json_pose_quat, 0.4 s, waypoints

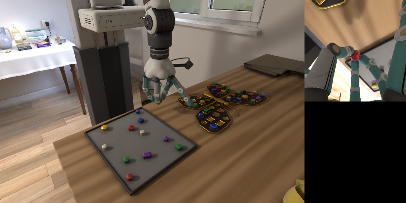R 491 -40 62, 0 -1 -100, 11 -99 1, 19, tips 0 -18 147, 108 -35 134, 10 14 147, -10 13 147, -108 -35 133. Camera 931 -385 385, -70 50 -52, 59 81 -2
{"arm": {"position": [0.491, -0.040, 0.062], "rotation": [0.003, 0.999, 0.053, -0.001], "gripper": 0.019, "thumb": [0.000, -0.018, 0.147], "index": [0.108, -0.035, 0.134], "middle": [0.010, 0.014, 0.147], "ring": [-0.010, 0.013, 0.147], "little": [-0.108, -0.035, 0.133]}}

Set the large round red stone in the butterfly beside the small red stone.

{"arm": {"position": [0.508, 0.057, 0.058], "rotation": [0.000, 0.999, 0.053, -0.001], "gripper": 0.003, "thumb": [0.000, -0.016, 0.146], "middle": [0.008, 0.013, 0.146], "ring": [-0.008, 0.012, 0.146], "little": [-0.107, -0.035, 0.133]}}
